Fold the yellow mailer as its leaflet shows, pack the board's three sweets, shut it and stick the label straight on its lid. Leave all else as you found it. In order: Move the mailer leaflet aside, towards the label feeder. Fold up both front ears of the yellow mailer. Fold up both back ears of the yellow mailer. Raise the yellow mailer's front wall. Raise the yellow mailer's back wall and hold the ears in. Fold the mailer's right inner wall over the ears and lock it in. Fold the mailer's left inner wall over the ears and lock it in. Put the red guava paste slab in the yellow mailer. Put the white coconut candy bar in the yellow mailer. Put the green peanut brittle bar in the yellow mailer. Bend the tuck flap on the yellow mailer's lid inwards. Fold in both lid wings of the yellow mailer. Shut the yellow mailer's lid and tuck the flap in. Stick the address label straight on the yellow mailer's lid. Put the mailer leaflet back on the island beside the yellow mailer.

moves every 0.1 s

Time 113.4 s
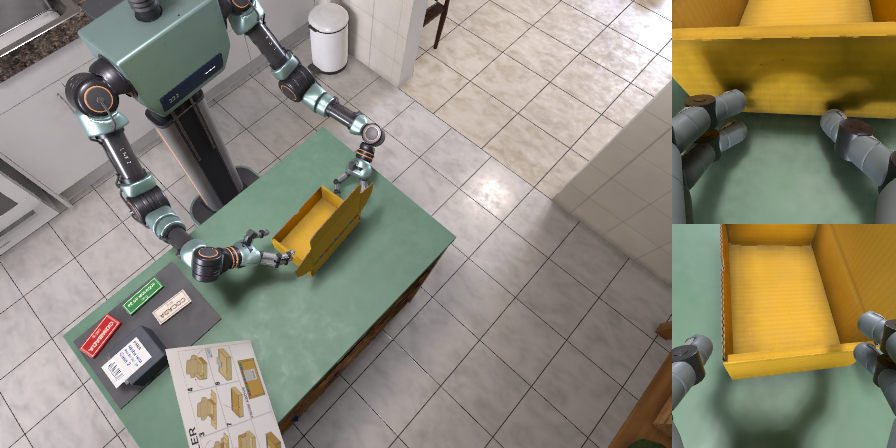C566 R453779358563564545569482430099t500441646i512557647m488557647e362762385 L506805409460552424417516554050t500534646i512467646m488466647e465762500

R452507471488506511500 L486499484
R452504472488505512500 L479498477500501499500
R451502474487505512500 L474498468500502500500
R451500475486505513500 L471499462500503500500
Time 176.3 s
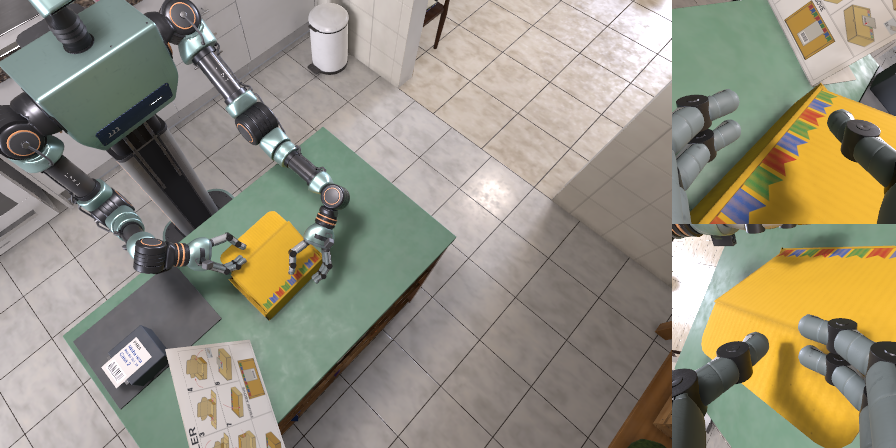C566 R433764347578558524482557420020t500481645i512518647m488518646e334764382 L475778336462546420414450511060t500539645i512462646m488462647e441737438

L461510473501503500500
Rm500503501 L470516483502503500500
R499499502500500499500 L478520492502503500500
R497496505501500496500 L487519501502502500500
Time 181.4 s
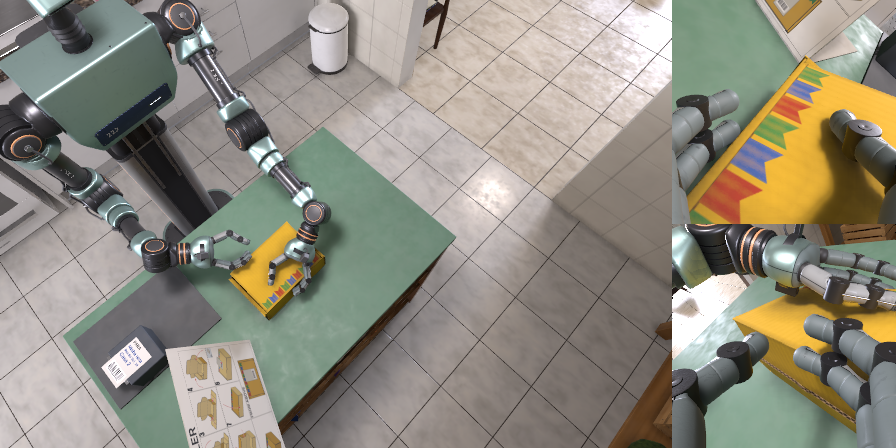C566 R435770352594528519506541409019t500481645i512521647m488513645e322766395 L461789332458548423411459522061t500540646i512462646m488461647e434739433

R508509490493498501500m500506502 Lt500499500
R500515500 L499503503
R493520507m500501500
R491523509 Li500501500m500501500
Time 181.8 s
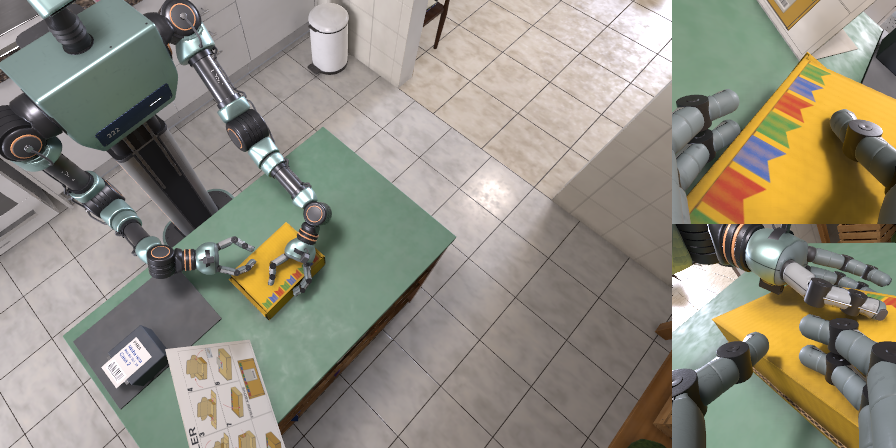C566 R436776350594530519507536407020t500481645i512518647m488518647e323766393 L462790332458549423412459523061t500540646i512462646m488462647e434739434

R492525508 Lt500496500i500503500m500504500
R494525506 Lt500499500i500499500m500501500
R496516503m500499500 Li500499500
R498508502 Lt500501500
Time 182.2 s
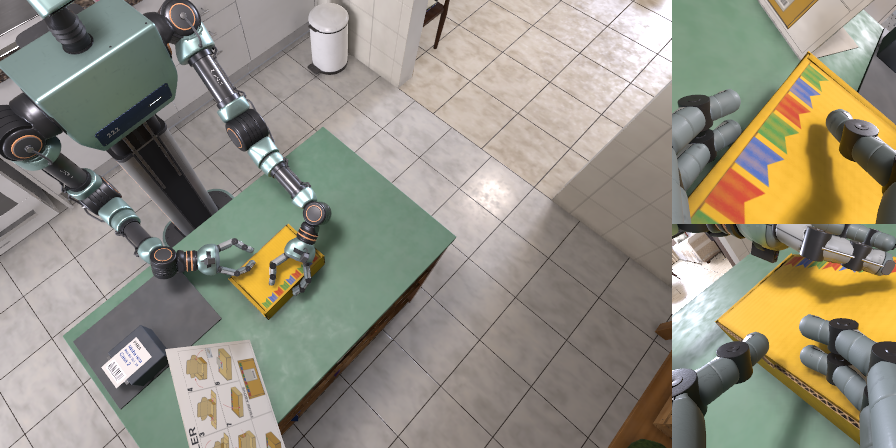C566 R434785352594530519507536407020t500481645i512518647m488518647e320766395 L461790332458549423411460523058t500538646i512463646m488462647e434739434

Lt500501500
hold
hold
R497485501t500492500i500508500m500509500 L502484501
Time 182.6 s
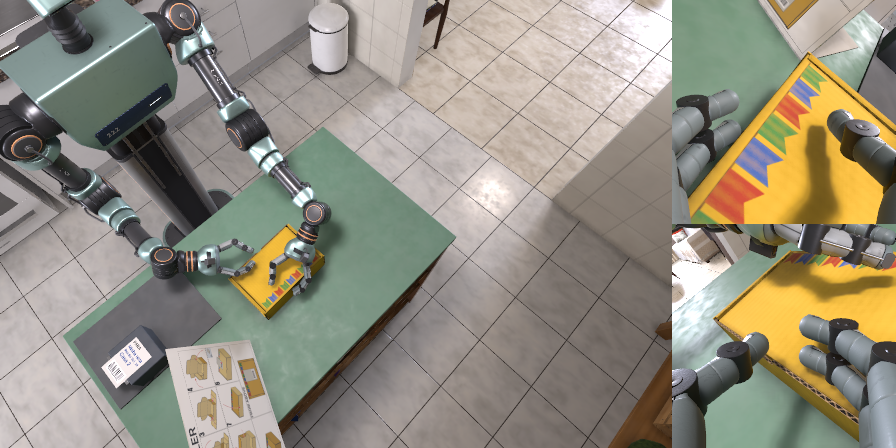C566 R434786352594530519507536407020t500481645i512518647m488518647e320766395 L461790332458549423411460523059t500539646i512462646m488462647e434739434

R495472500499500500500m500511500 L505471504
R497472496494496499500m500508500 L508470516501500499500
R500484492488492497500i500503500m500503500 L509481529503499498500
R503489488485490496500 L511487536503498498500
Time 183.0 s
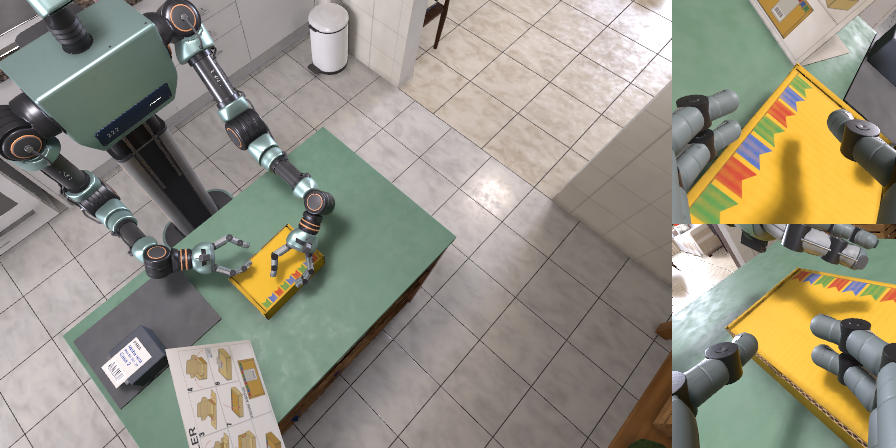C566 R433777351593531521512528405036t500473645i512526647m488527647e320766392 L465780338459551424411461522059t500539646i512462646m488462647e432744439

R504490488484490496500 L512488536503499499500
R503491488484490496500 L512490537503499499500
R501491488484490496500 L512491538504499499500
R500490488484490496500 L512492540504499499500
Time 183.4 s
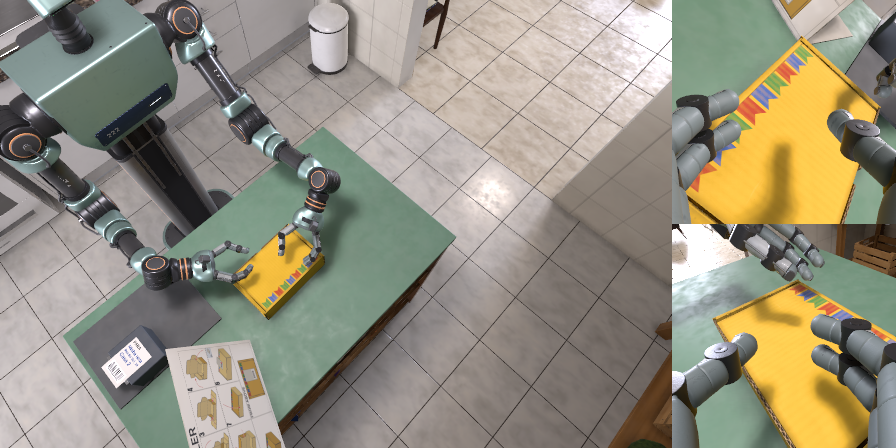C566 R435774346591531527527505404036t500473645i512526647m488527647e322766382 L470777353462555426409462517059t500539646i512462646m488462647e432750449

R499489488484490496500 L512492540503499498500
R499490487484490496500 L512495541503499498500
R498491486484490496500 L513495542503498499500
R497491487484490496500 L514496543503498499500
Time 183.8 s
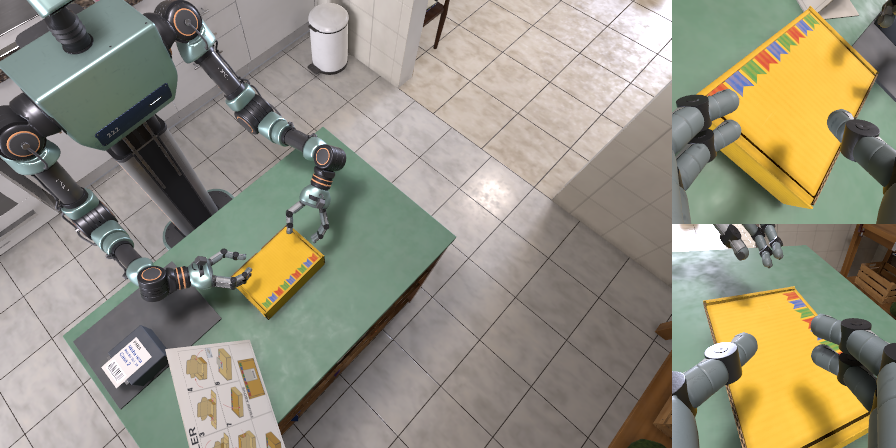C566 R434770340589533533540482410036t500473645i512526647m488527647e323764373 L475774369465560428408463514059t500539646i512462646m488462647e435754462

R496492487485490496500 L514498543503499499500
R494491486485490495500 L514500544504499498500
R493492486485490495500 L515500545504499498500
R491493486484490495500 L515501546504498499500
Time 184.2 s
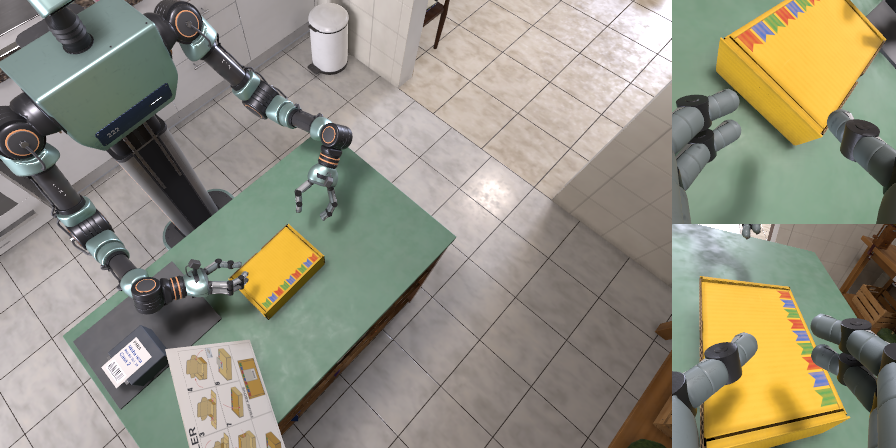C566 R432767335586535538550461423036t500473645i512526647m488527647e324761365 L482774387468564430407465510059t500539646i512462646m488462647e439754477

R490494487485489495500 L515502546503498499500
R489495486485489495500 L515504547503499498500
R487496486485489495500 L516505549504499498500
R485497487486489495500 L516506549504499499500
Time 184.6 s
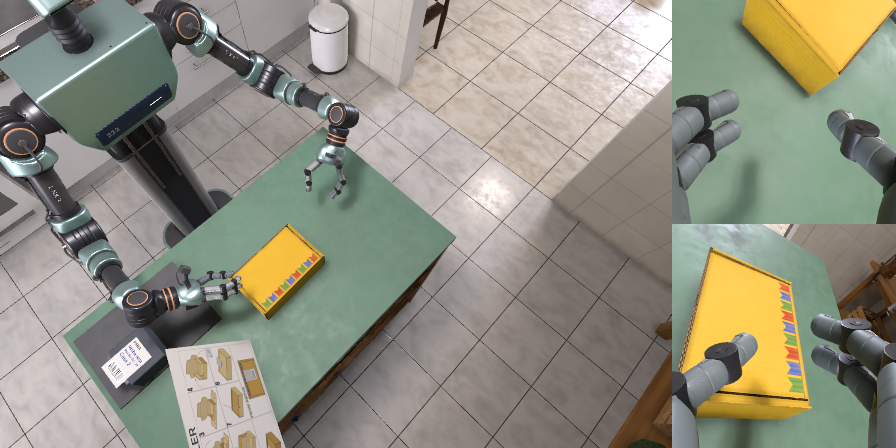C566 R428766329582538544557442442036t500473645i512526647m488527647e323758357 L488776407471568433406466506059t500539646i512462646m488462647e443750494

R484498486486489495500 L514507547503498499500
R482499486486488494500 L509504531502499499500
R480501487486488494500 L503501512
R477502486487488494500
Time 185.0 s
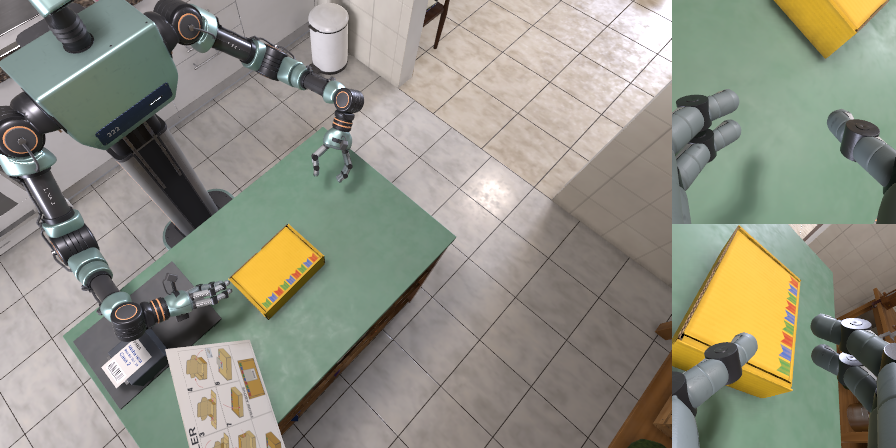C566 R421765324577540549560428465036t500473645i512526647m488527647e320755350 L493778420473571435406467504059t500539646i512462646m488462647e445745505

R475503486487487494500
R473504488487487493500
R471503489488487493500
R469504490488487492500
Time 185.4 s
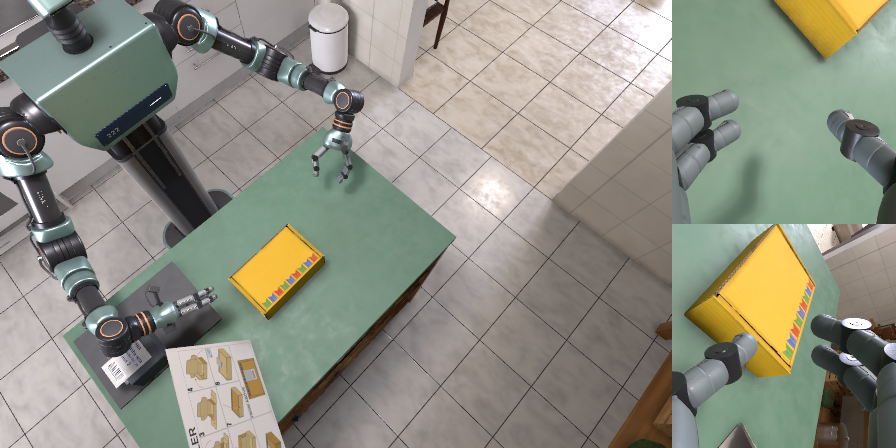C566 R411767318572543555557418489036t500473645i512526647m488527647e315751345 L493778419473571435406467504059t500539646i512462646m488462647e445745505

R469503489488487492500
R468504489489487492500
R469502490491488492500
R479501494494492494500 L499499500
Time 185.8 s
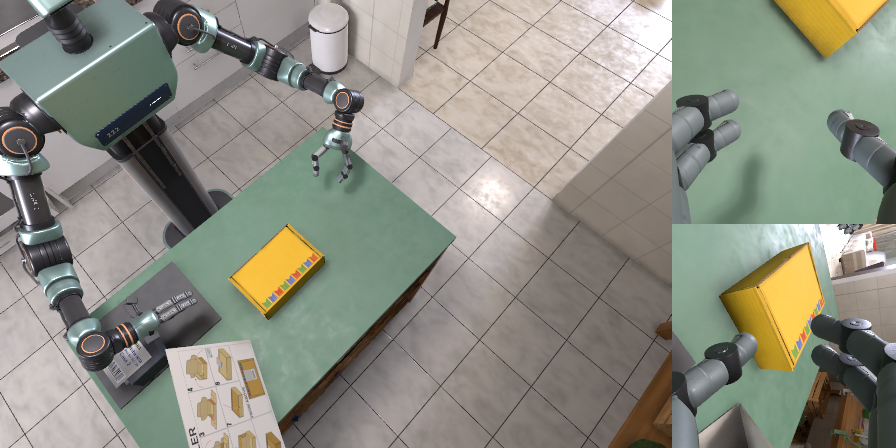C566 R398769314566544561547412512036t500473645i512526647m488527647e309748340 L493778419473571435406467504059t500539646i512462646m488462647e445745505

hold
R499499501499499500500
R500499501
hold
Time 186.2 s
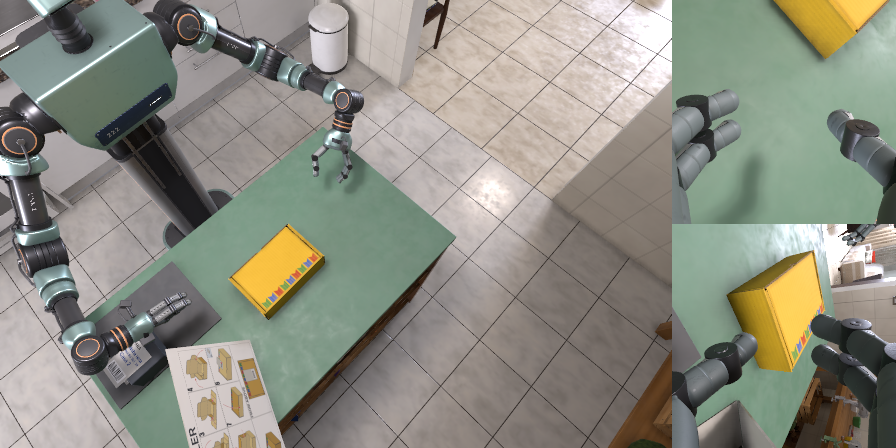C566 R396769313565544562544412515036t500473645i512526647m488527647e309747340 L493778419473571435406467504059t500539646i512462646m488462647e445745505

hold
hold
hold
R499499500
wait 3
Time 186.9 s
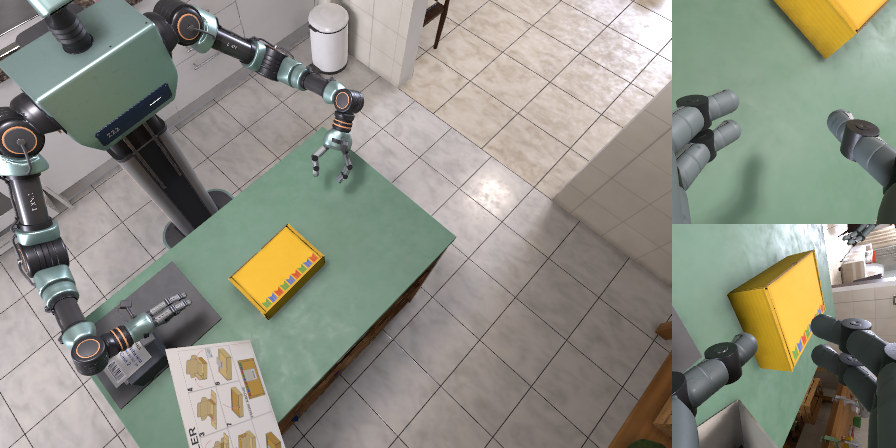C566 R396769313565544562545412515036t500473645i512526647m488527647e309747340 L493778419473571435406467504059t500539646i512462646m488462647e445745505

B499498501
B498494503
B495487507
R497500500 B492479511
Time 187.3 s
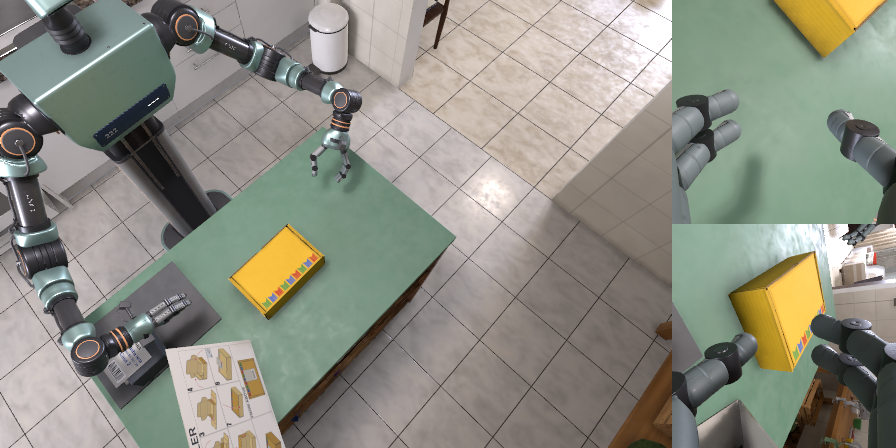C566 R395769312564544563545412516036t500473645i512526647m488527647e307747338 L491779420473571434406467502059t500539646i512462646m488462647e442745505

B489471515
B486464519
B484458523
B482453526
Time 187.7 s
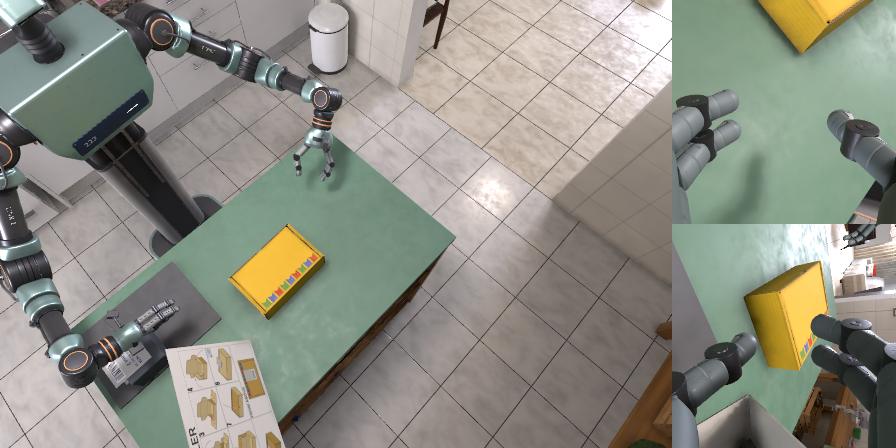C566 R388769308561544566543412519036t500473645i512526647m488527647e300747330 L477778421477571433406467497059t500539646i512462646m488462647e426745503

B480447529
B479442531
B477437533
B476434535
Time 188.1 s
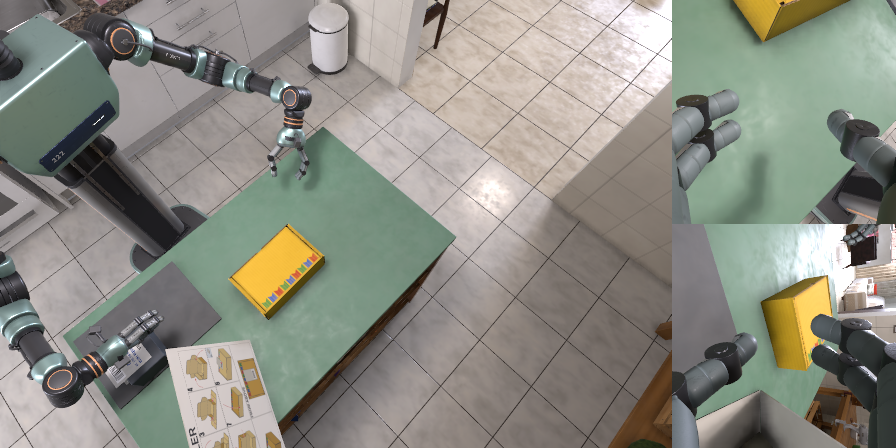C566 R378769300555544571542412522036t500473645i512526647m488527647e289747314 L456778420483571431406467489059t500539646i512462646m488462647e399745498

B475433536
B475430538
B475430538
B475429538
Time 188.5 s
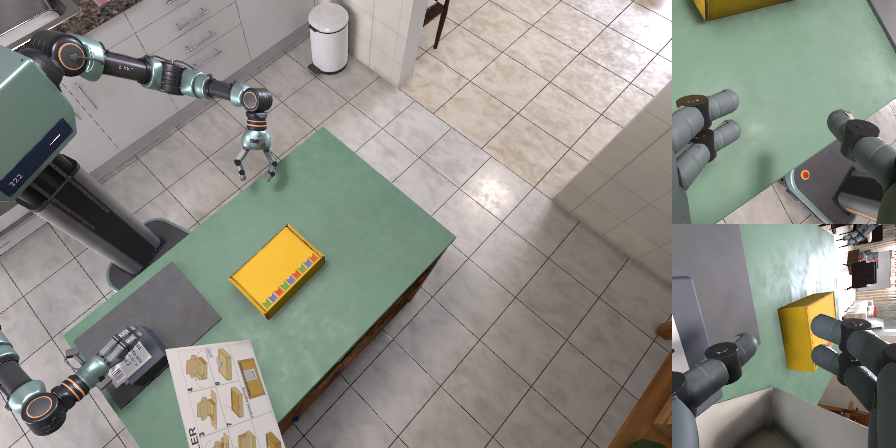C566 R367769289547544577539412527036t500473645i512526647m488527647e277747294 L432778418491571430408467478059t500539646i512462646m488462647e367745488

B475430538
B475430538
B476433536
B476435535
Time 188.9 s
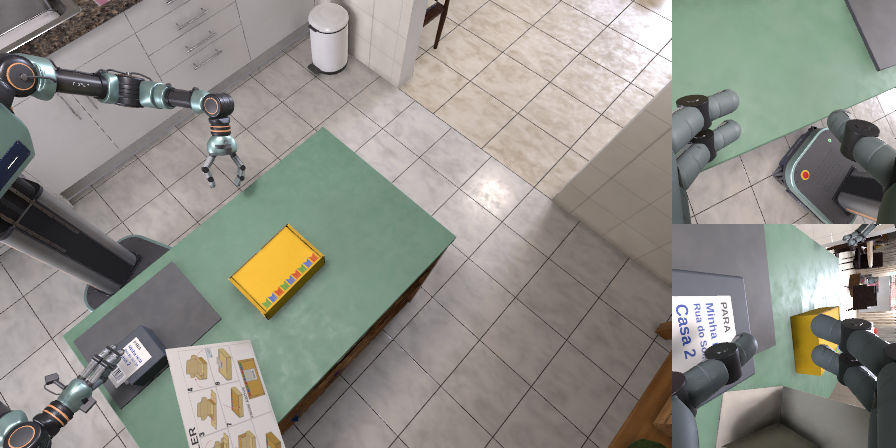C566 R357769277538544582536412531036t500473645i512526647m488527647e267747273 L408778412499571429411467469059t500539646i512462646m488462647e336745475

B478440532
B479444531
B481448528
B482453526
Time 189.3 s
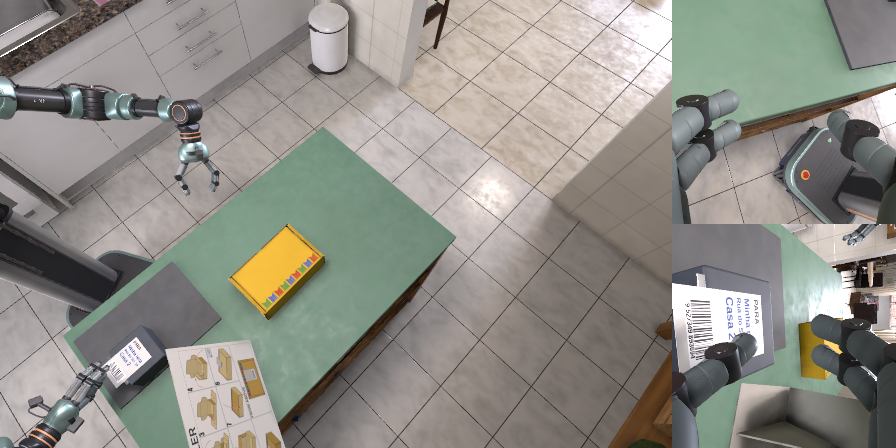C566 R351769267531544584533412534036t500473645i512526647m488527647e261747255 L390778406505571429414467461059t500539646i512462646m488462647e311745462

B485460522
B487466518
B490473514
B492480511
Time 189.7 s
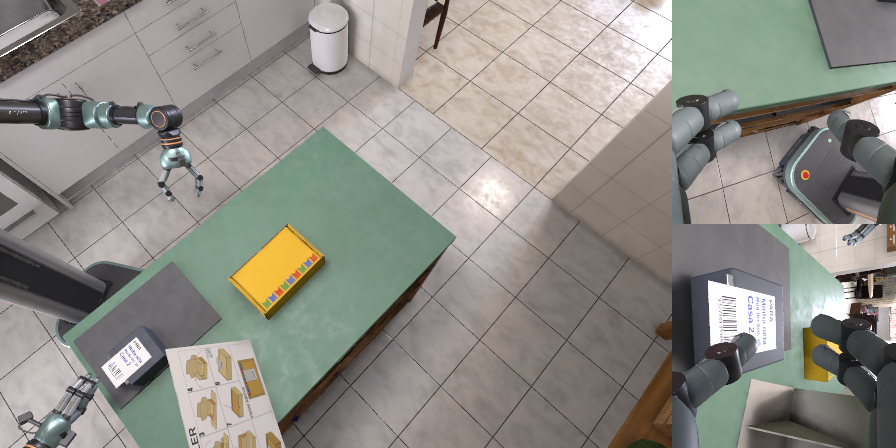C566 R347769261527544586531412535036t500473645i512526647m488527647e258747243 L379778401508571430416467457059t500539646i512462646m488462647e297745453

B495488507
hold
hold
hold
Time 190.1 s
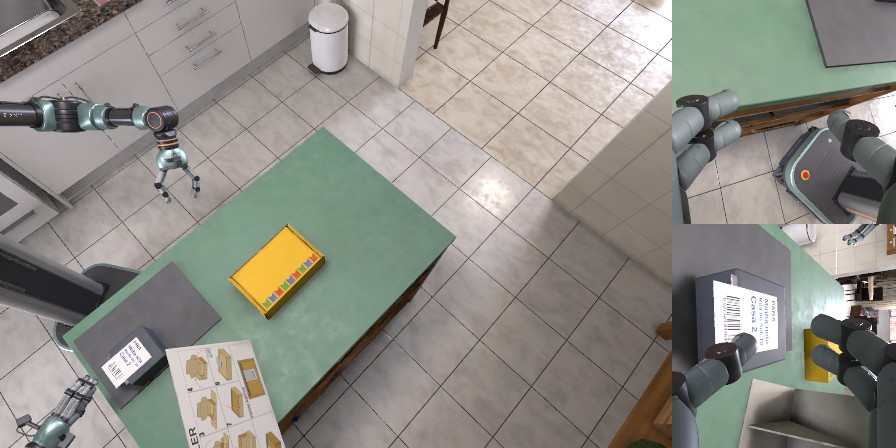C566 R347769260526544586531412535036t500473645i512526647m488527647e258747240 L378778401509571430416467456059t500539646i512462646m488462647e294745451

hold
hold
hold
R495512499505501495500t500503500i500497500m500496500
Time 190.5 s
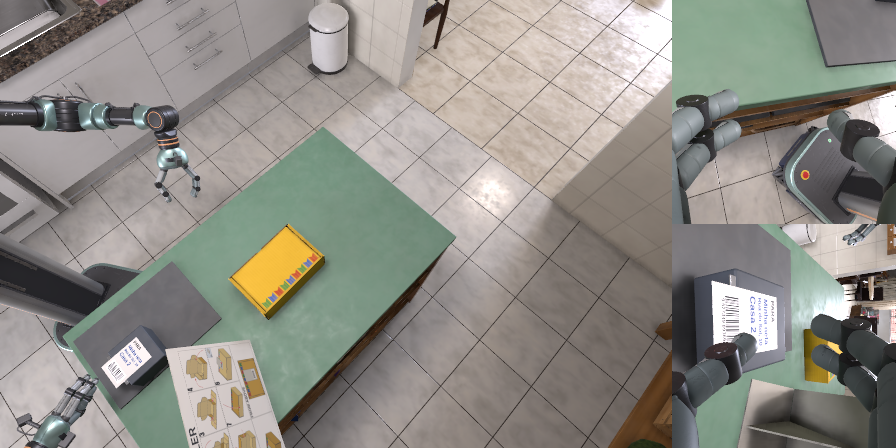C566 R347769261526543586531412535036t500473645i512526647m488527647e258747241 L377778401509571430416467456059t500539646i512462646m488462647e293745452

R492526500510502491500t500503499i500497499m500497499
R489535501513502488500t500502500i500497500m500497500
R490533501513502488500t500504499i500497499m500497499
R490533502513502488500t500500501i500499500m500499500
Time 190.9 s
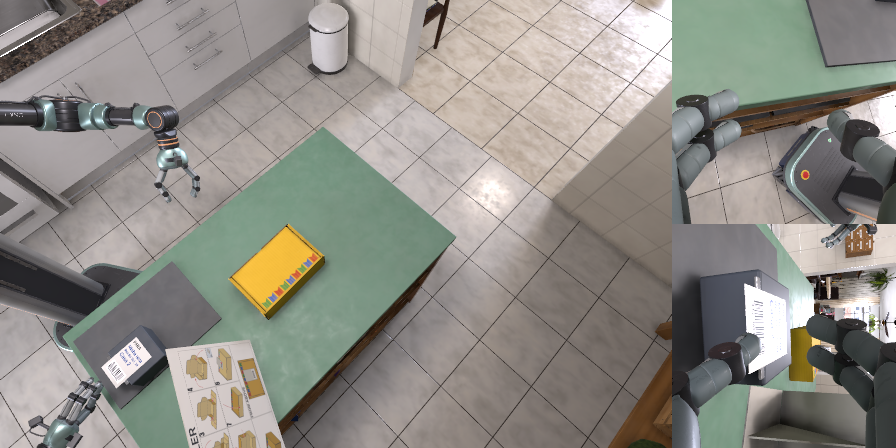C566 R343783261534522591516403518029t500477645i512523646m488523646e255750244 L377778401509571430416467456059t500539646i512462646m488462647e293745451

R492532503512502489500t500503500i500497500m500497500
R503520510507502493500t500501501
R513509517t500502500i500499500m500499500
R515501516500500499500t500506498i500496499m500496499
